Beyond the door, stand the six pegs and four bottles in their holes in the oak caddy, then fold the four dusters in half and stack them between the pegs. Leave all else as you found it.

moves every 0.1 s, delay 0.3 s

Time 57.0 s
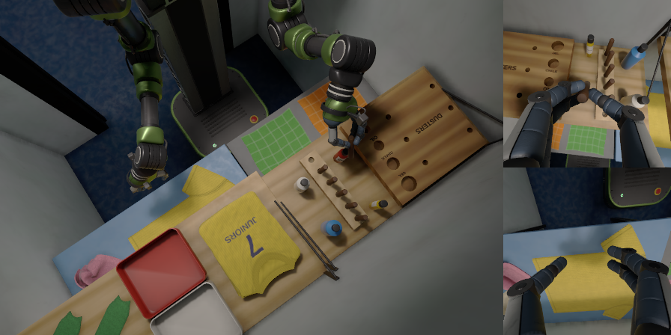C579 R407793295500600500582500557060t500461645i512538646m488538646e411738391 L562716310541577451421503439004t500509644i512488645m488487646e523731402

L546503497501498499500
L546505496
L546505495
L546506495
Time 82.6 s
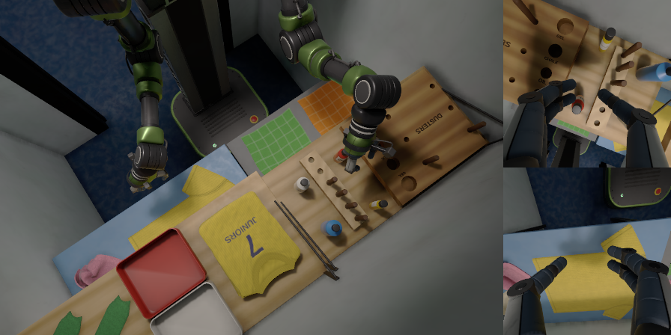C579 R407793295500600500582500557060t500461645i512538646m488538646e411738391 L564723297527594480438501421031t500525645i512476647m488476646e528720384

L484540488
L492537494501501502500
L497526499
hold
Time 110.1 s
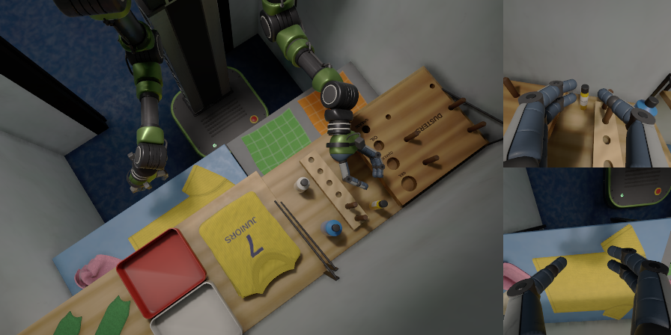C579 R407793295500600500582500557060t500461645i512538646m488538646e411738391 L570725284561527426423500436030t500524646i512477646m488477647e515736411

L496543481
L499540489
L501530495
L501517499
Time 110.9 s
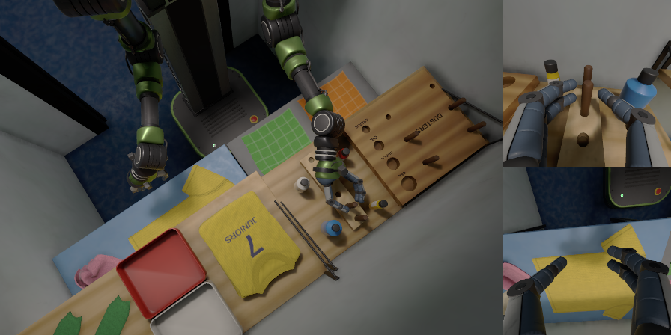C579 R407793295500600500582500557060t500461645i512538646m488538646e411738391 L565744272558527423420500440030t500524646i512477646m488477647e516734406

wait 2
L500499500t500494500i500505500m500505500
hold
Lt500494500m500505500
Lt500494500i500505500m500505500
Lt500494500m500505500
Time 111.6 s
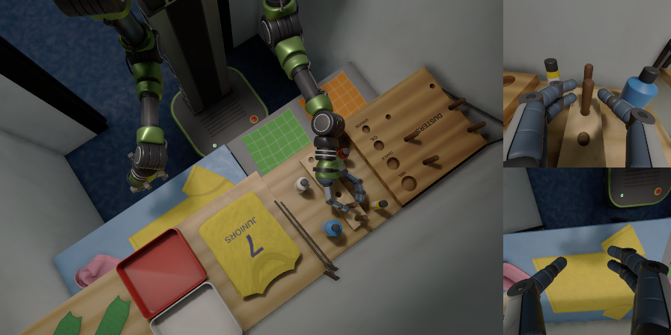C579 R407793295500600500582500557060t500461645i512538646m488538646e411738391 L565744272557527423420500440025t500521646i512479646m488479647e516734406

Lt500494500i500505500m500505500
Lt500499500i500505500m500506500
Lt500496498i500502499m500503499
Lt500491496i500505498m500506497
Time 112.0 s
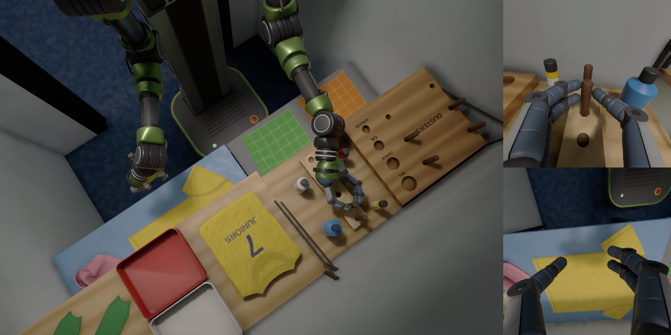C579 R407793295500600500582500557060t500461645i512538646m488538646e411738391 L565744272557527423420500440014t500515646i512484647m488484647e516734406

Lt500485494i500508497m500508496
Lt500486494i500509496m500510496
Li500510496
Lm500511496
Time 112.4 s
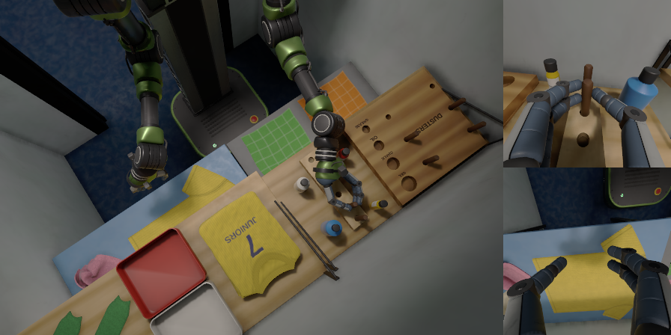C579 R407793295500600500582500557060t500461645i512538646m488538646e411738391 L565744272557527423420501440011t500514646i512485647m488486647e516734406

hold
hold
L500490501
L500479501
L500462503
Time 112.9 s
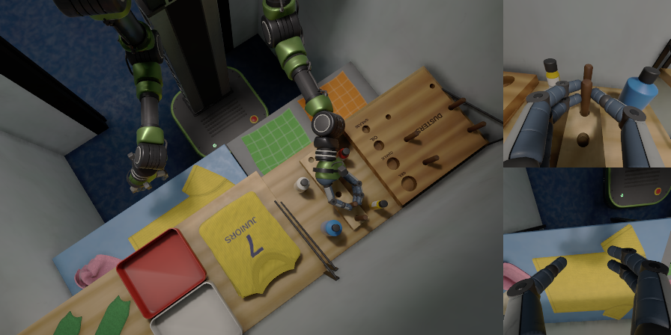C579 R407793295500600500582500557060t500461645i512538646m488538646e411738391 L565744272557527423420500440010t500513645i512485646m488486647e516734406

L501451505
L503445509
L505447514500499500500
L511458523500497500500
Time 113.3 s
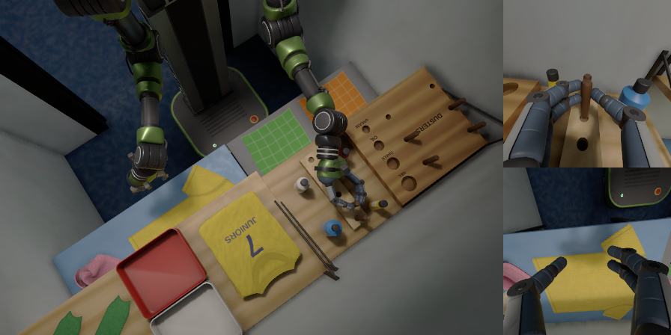C579 R407793295500600500582500557060t500461645i512538646m488538646e411738391 L566735272557527423420500440010t500513645i512485646m488486647e516734405

L517471532500494500500
L524485541500492500500
L529494547500490500500
L531498550500490500500
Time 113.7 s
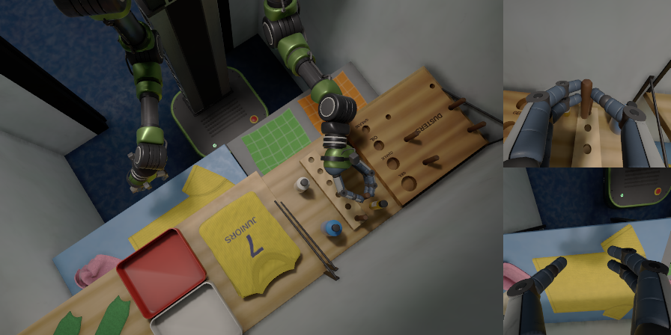C579 R407793295500600500582500557060t500461645i512538646m488538646e411738391 L569720278559528424421501438010t500513645i512485646m488486647e517734406

L532499551500489500500
L531500551500489500500
L531500551500489500500
L531500550500489500500
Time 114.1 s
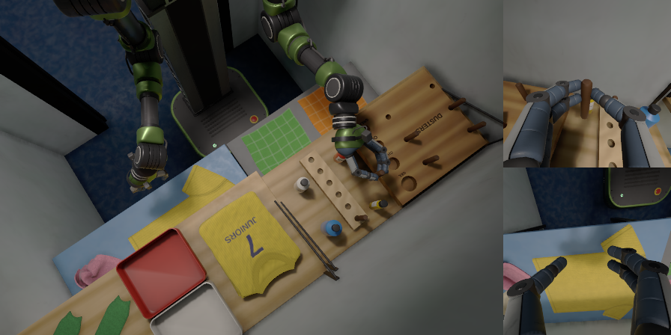C579 R407793295500600500582500557060t500461645i512538646m488538646e411738391 L578718294567528431428500430010t500513645i512485646m488486647e515737415

L532499550500488500500
L532500550500488500500
L532500551500488500500
L532501551500489500500
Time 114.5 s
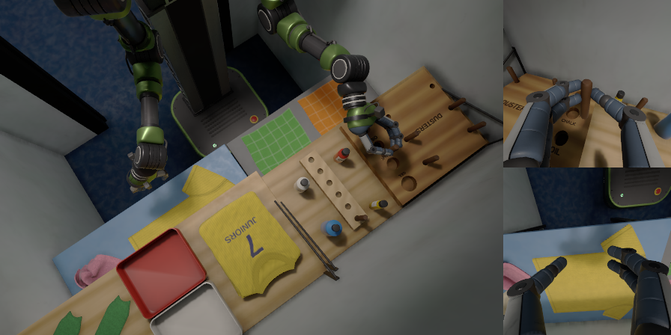C579 R407793295500600500582500557060t500461645i512538646m488538646e411738391 L589719311575528440437500422010t500513645i512485646m488486647e513738422

L532501550500489499500
L533504548500490499500
L535507546500490499500
L536510545500491500500
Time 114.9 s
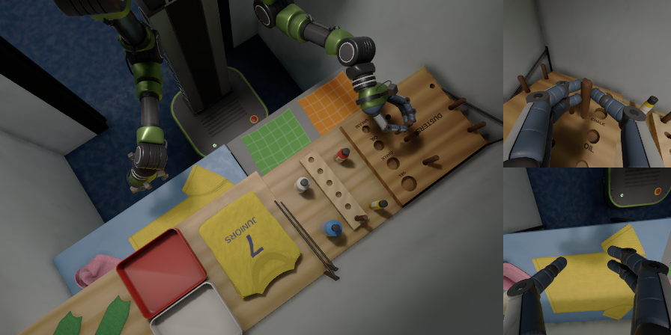C579 R407793295500600500582500557060t500461645i512538646m488538646e411738391 L600719327582528450448500415010t500513645i512485646m488486647e510739428

L537512544500492500500
L538513544500492500500
L538514544500492500500
L538514544500492500500
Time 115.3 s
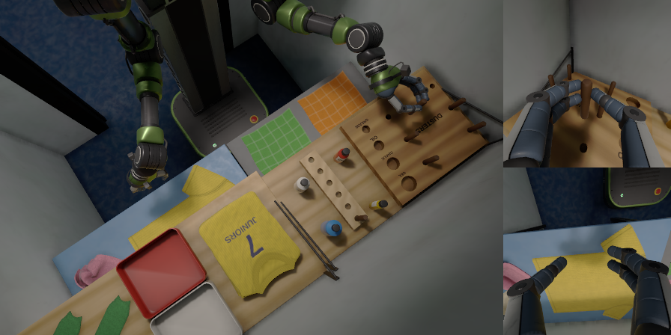C579 R407793295500600500582500557060t500461645i512538646m488538646e411738390 L612722342587528458456500410010t500513645i512485646m488486647e509739431

L538515543500492500500
L538519539500493500500
L538523533
L533524525500497500500
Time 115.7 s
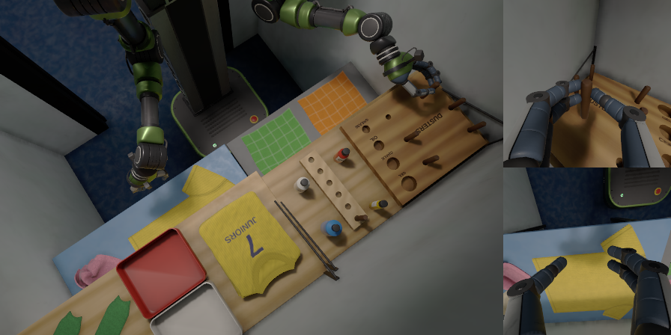C579 R407793295500600500582500557060t500461645i512538646m488538646e411738390 L624727357590528466464500407010t500513645i512485646m488486647e510739432

L526521518
L515513510
hold
L501501502
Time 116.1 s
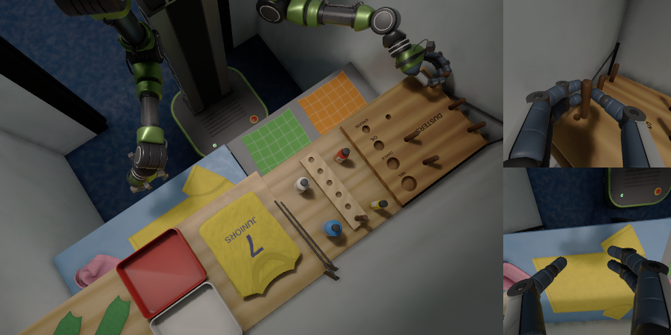C579 R407793295500600500582500557060t500461645i512538646m488538646e411738390 L636734366591528469468500405010t500513645i512485646m488486647e513739432

hold
hold
Lt500489495i500511496
L498500502
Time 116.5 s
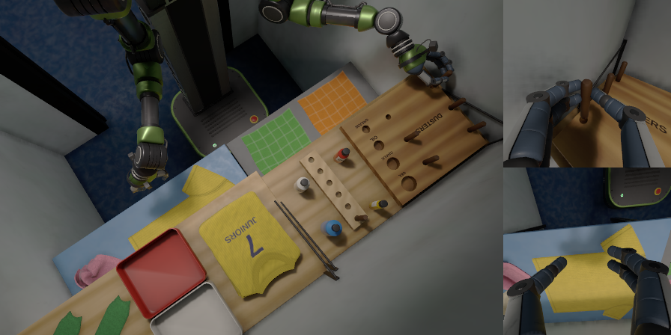C579 R407793295500600500582500557060t500461645i512538646m488538646e411738391 L638736367591528470469500405010t500513645i512485646m488486647e514739432

L497502503
L497503503
L498504502
L498505501
L499506501
L499507501
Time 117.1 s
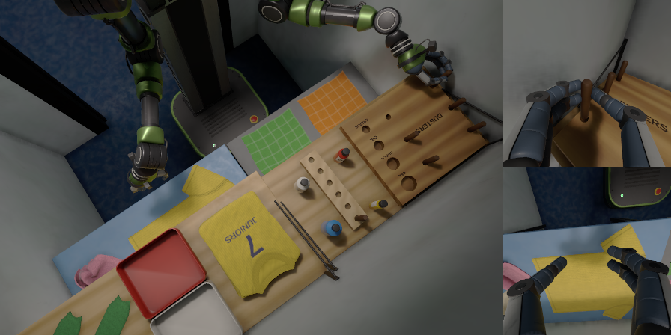C579 R407793295500600500582500557060t500461645i512538646m488538646e411738390 L637737368591528470469500405010t500513645i512485646m488486647e513739432

L499507501
L499507501
L499506501
L499506501
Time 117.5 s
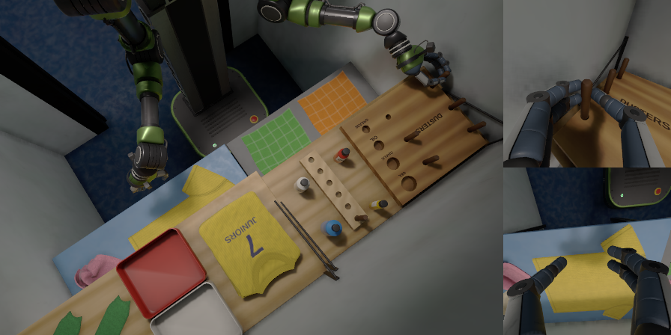C579 R407793295500600500582500557060t500461645i512538646m488538646e411738390 L637739368591528470469500405010t500513645i512485646m488486647e513739432

L499507501
L499507501
L499507501
L499506501
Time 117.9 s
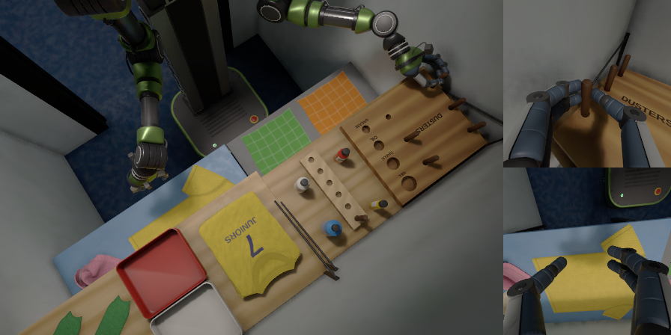C579 R407793295500600500582500557060t500461645i512538646m488538646e411738390 L637742368591528470469500405010t500513645i512485646m488486647e512739432

L499506501
L499505501
L499499501
hold
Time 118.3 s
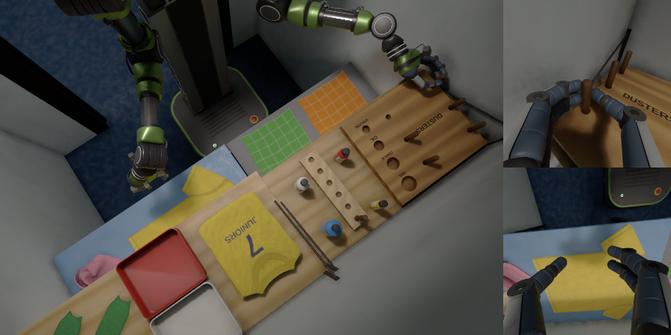C579 R407793295500600500582500557060t500461645i512538646m488538646e411738390 L637744368591528470469500405010t500513645i512485646m488486647e512739432

hold
hold
hold
hold
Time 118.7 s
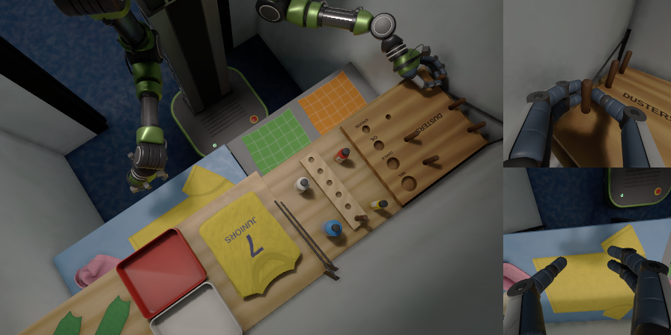C579 R407793295500600500582500557060t500461645i512538646m488538646e411738390 L637744368591528470469500405010t500513645i512485646m488486647e512739432

Lt500491497i500508497m500508497
Lt500497499i500503499m500503499
Lt500501500i500499500m500499500
Lt500502500i500498500m500498500
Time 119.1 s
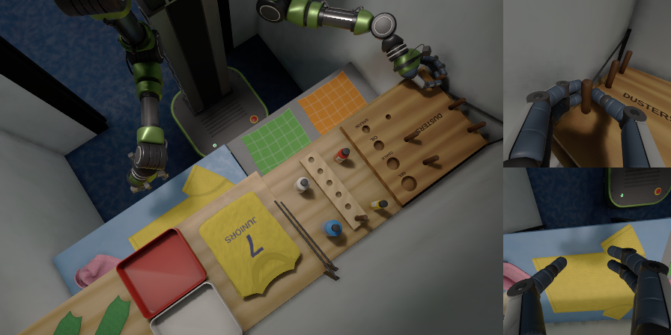C579 R407793295500600500582500557060t500461645i512538646m488538646e411738390 L637744368591528470469500405010t500513645i512485646m488486647e512739432

Lt500503500i500497500m500497500
Lt500504500i500496500m500496500
Lt500508500i500493500m500493500
Li500495500
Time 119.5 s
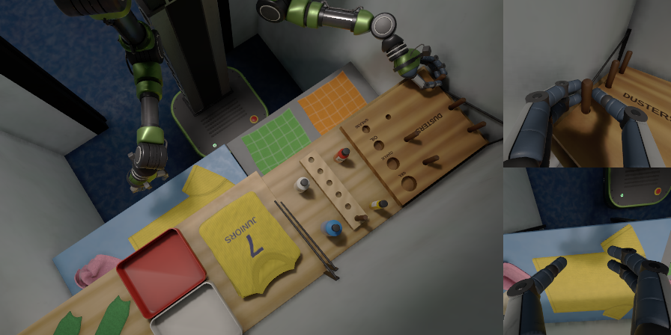C579 R407793295500600500582500557060t500461645i512538646m488538646e411738390 L637744368591528470469500405015t500516646i512483646m488484647e512739432

hold
hold
hold
hold
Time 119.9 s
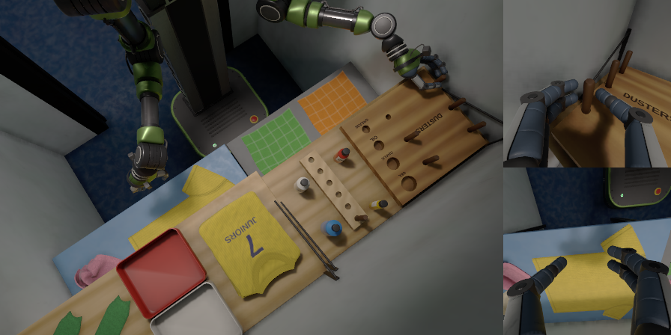C579 R407793295500600500582500557060t500461645i512538646m488538646e411738390 L637744368591528470469500405028t500523646i512477646m488478647e512739432

L499498501
L494491502
L488483503
L480474498501500501500
L474470491501501503500
L470472477502502506500
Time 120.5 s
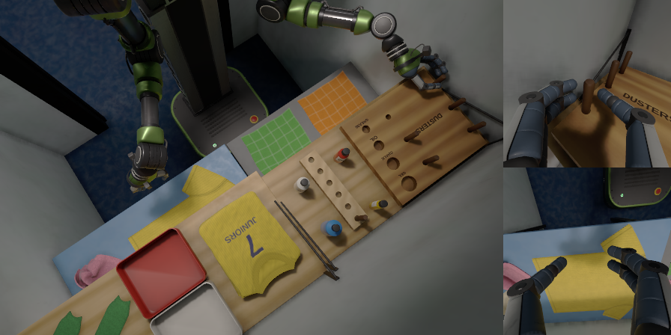C579 R407793295500600500582500557060t500461645i512538646m488538646e411738390 L637743368591528470469500405030t500524646i512477647m488477647e511739433

L469477465503502508500
L469481457504502510500
L469483453504503510500
L469483453503503510500
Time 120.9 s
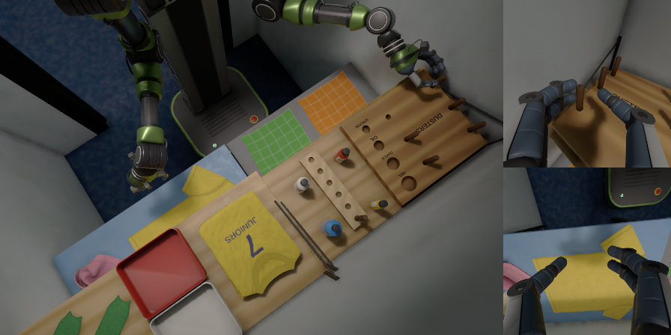C579 R407793295500600500582500557060t500461645i512538646m488538646e411738390 L628734364590532469467500405030t500524646i512477647m488477647e509739433

L469483452503503510500
L468484452504503511500
L469486451504503511500
L470489450504502511500
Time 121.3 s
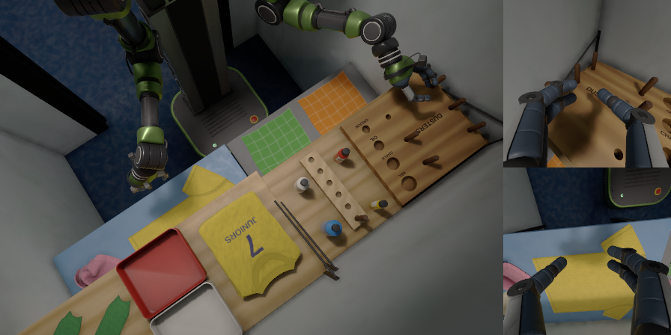C579 R407793295500600500582500557060t500461645i512538646m488538646e411738390 L619729348585543469465501406030t500524646i512477647m488477647e514739428

L471493449504502512500
L472496448505502512500
L472497448505502512500
L472498448505501512500
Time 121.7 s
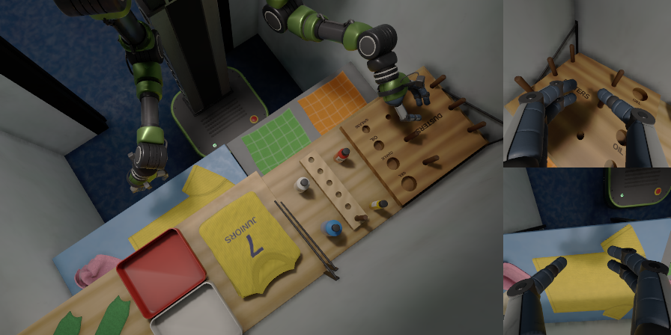C579 R407793295500600500582500557060t500461645i512538646m488538646e411738391 L609725332578555469462500407030t500524646i512477647m488477647e520736418

L472498448505501512500
L472498448505501512500
L472498448505502512500
L472498448505502512500
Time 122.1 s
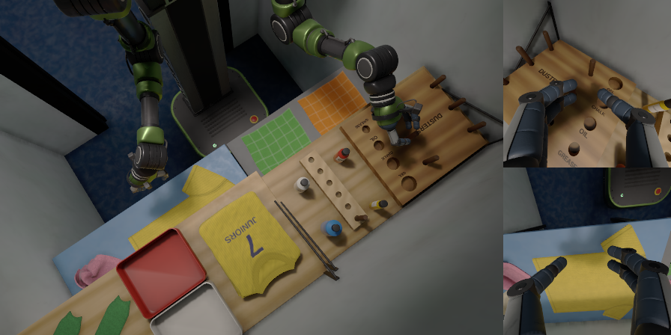C579 R407793295500600500582500557060t500461645i512538646m488538646e411738391 L600725314569567471461501408030t500524646i512477647m488477647e525732405

L473499448505502512500
L473499448505501512500
L473499448505501512500
L472499448505501512500
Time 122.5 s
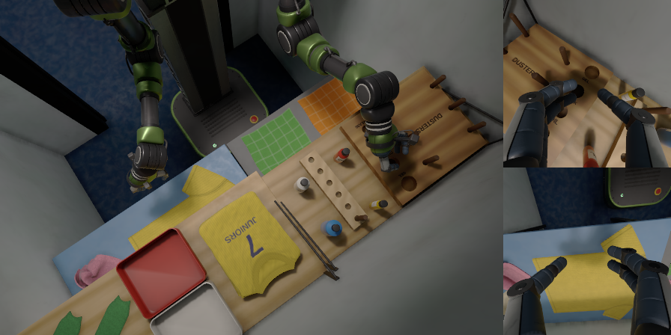C579 R407793295500600500582500557060t500461645i512538646m488538646e411738391 L591725297559577475460501408030t500524646i512477647m488477647e529724390

L473500449505502512500
L474507453504502511500
L476516457503501510500
L479529465503501508500
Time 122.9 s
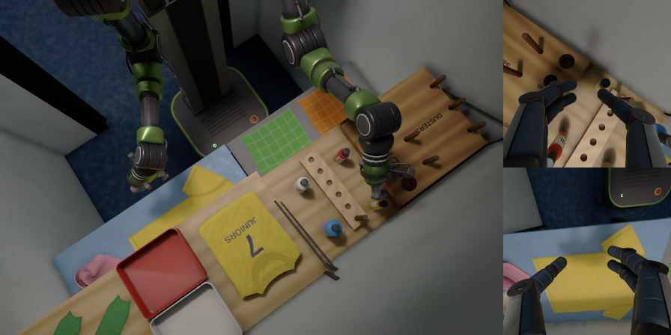C579 R407793295500600500582500557060t500461645i512538646m488538646e411738391 L582725279547586480459501409030t500524646i512477647m488477647e530713376

L483538473502500506500
L490539483
L495534492
L499521497
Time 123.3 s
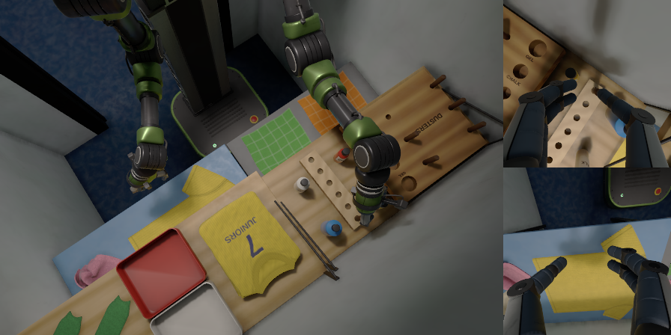C579 R407793295500600500582500557060t500461645i512538646m488538646e411738391 L574731264537591483458501409030t500524646i512477647m488477647e530704367

L500511501
hold
hold
hold
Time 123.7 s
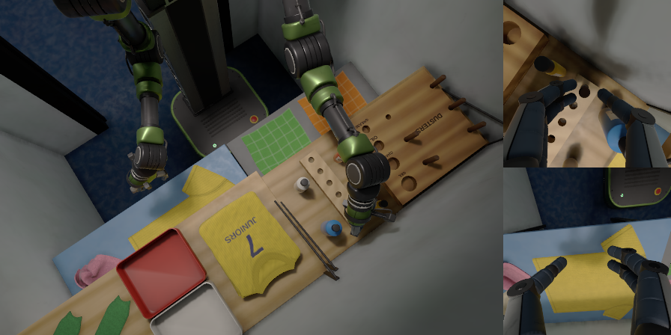C579 R407793295500600500582500557060t500461645i512538646m488538646e411738391 L572742261536592484458501409030t500524646i512477646m488477647e530704366

hold
L500499501
L501499501t500495500i500505500m500506500
L502498501
Lt500495500i500505500m500506500
Lt500495500i500505500m500506500
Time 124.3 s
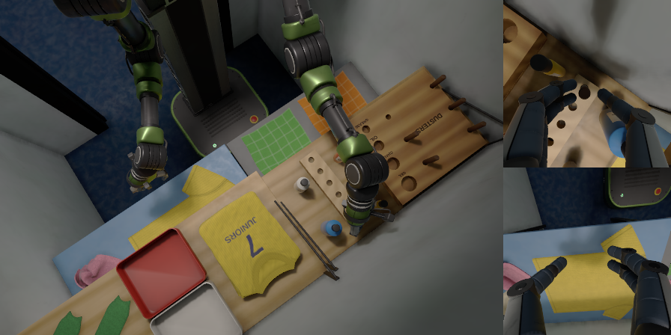C579 R407793295500600500582500557060t500461645i512538646m488538646e411738391 L572742261536592484458500409028t500523646i512478647m488478647e530704366

Lt500495500i500505500m500506500
Lt500495500i500505500m500506500
Lt500495500i500505500m500506500
Lt500495500i500505500m500506500
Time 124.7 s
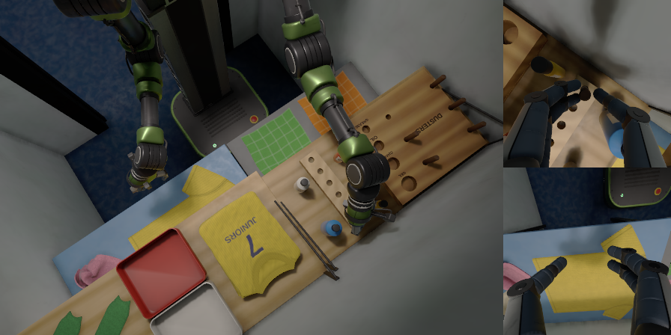C579 R407793295500600500582500557060t500461645i512538646m488538646e411738391 L573742261536592484458500409014t500516646i512484647m488486647e530704366

Lt500497499i500502499m500502499
Lt500493496i500505497m500505497
Lt500488494i500509496m500509495
Lt500487494i500510496m500510496
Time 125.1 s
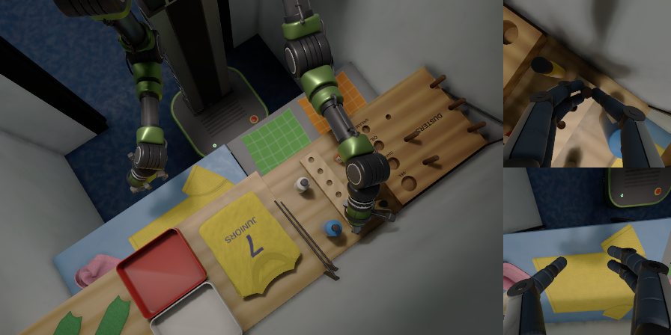C579 R407793295500600500582500557060t500461645i512538646m488538646e411738391 L573742261536592484458500409008t500514646i512487647m488490648e530704366

Lt500489495m500510496
hold
hold
L500489501
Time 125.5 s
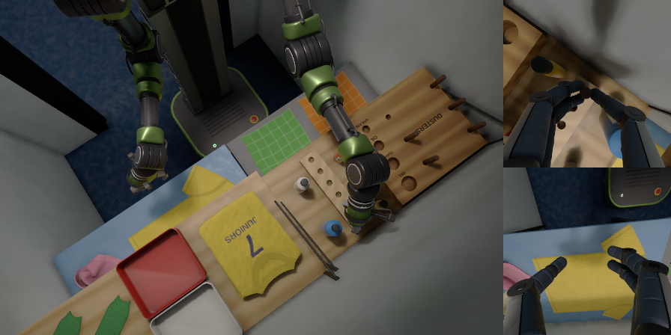C579 R407793295500600500582500557060t500461645i512538646m488538646e411738391 L573742261536592484458500409006t500512645i512487646m488489647e530704366

L500478503
L499462507
L498453513
L498448521
L499450527i500511495m500506497
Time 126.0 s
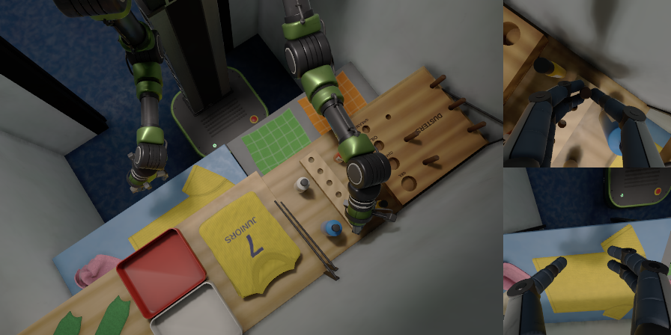C579 R407793295500600500582500557060t500461645i512538646m488538646e411738391 L573738261536592484458500409006t500512645i512487646m488490647e530703366

L504460536501499501500
L509472543502498502500
L515486550503497503500
L519493555504497504500
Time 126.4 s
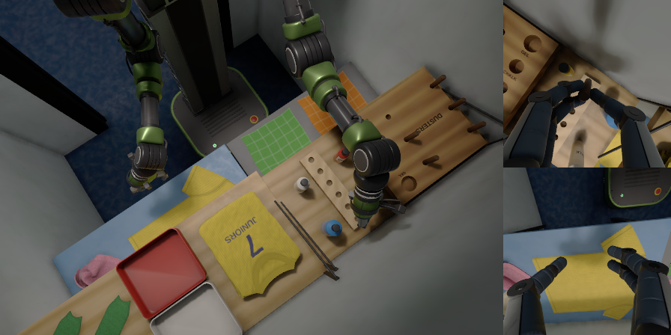C579 R406793295500600500582500557060t500461645i512538646m488538646e411738391 L572722267536592483458500409004t500511644i512487646m488492646e531705368

L521499557504497504500
L522499558504497504500
L522500558504497504500
L521500558505496504500
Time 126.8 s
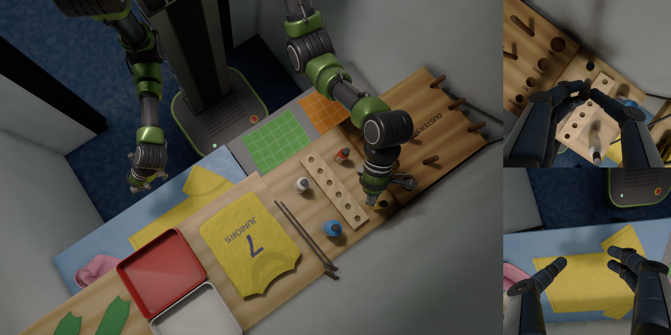C579 R407793295500600500582500557060t500461645i512538646m488538646e411738391 L576717283533593486460501408004t500511644i512487646m488492645e534711375

L521502558505496505500
L522504557505496505500
L523509556504496505500
L525512554504496504500
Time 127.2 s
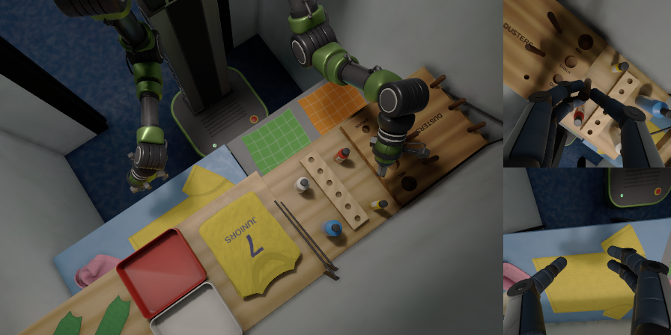C579 R407793295500600500582500557060t500461645i512538646m488538646e411738391 L583717302530595491463503407004t500511644i512487646m488492645e537716383

L525516553505496505500
L525518552505496504500
L524523549504497504500
L523528544
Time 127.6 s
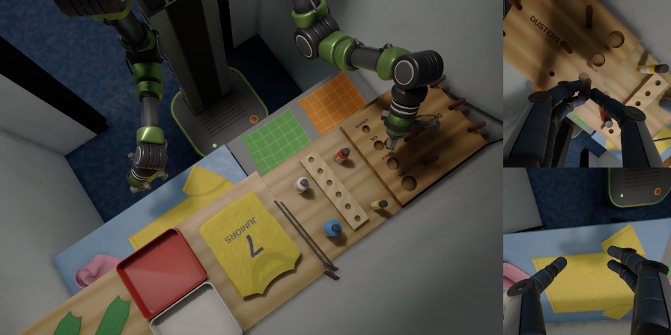C579 R407793295500600500582500557060t500461645i512538646m488538646e411738391 L591720320525597496467505406004t500511644i512487646m488492645e541720391

L519528535
L514525526501499501500
L508515515
L503508507
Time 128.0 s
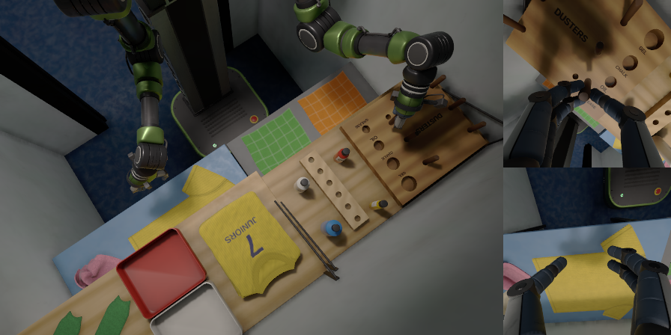C579 R407793295500600500582500557060t500461645i512538646m488538646e411738391 L599728335521598501470507405004t500511644i512487646m488492645e542724400

hold
hold
Li500512495m500505498
hold
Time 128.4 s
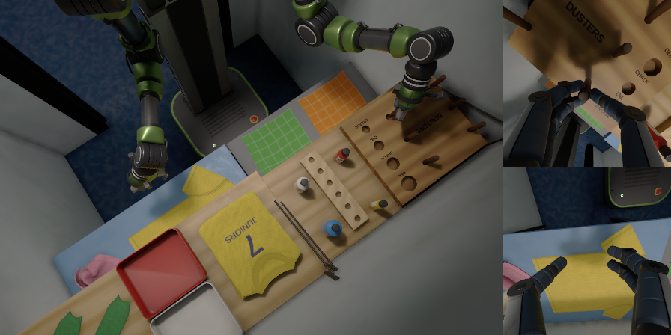C579 R407793295500600500582500557060t500461645i512538646m488538646e411738391 L602733340520598502470508405004t500511644i512487646m488492645e541725403

L499500501
L499501501501500501500
L498503501501500502500
L498504501501500502500
L498505501501500502500
